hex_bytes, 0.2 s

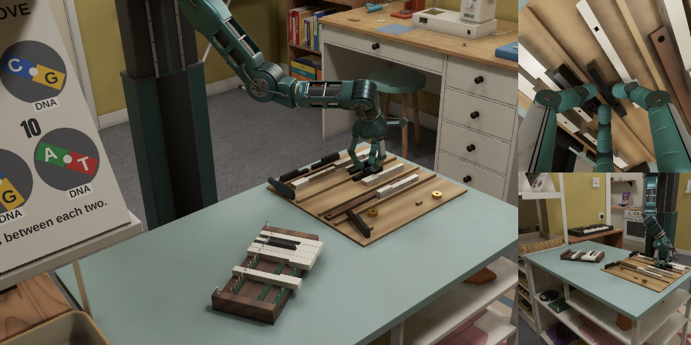R 262 793 1503, -1 100 0, -46 -1 -89, 24, tips 0 -21 153, 18 10 153, -17 10 152. Base. Camera 836, -3 47 88, 100 6 0

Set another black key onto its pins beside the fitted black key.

7FD7FE838800800800D62800800800800800800800800800800800800
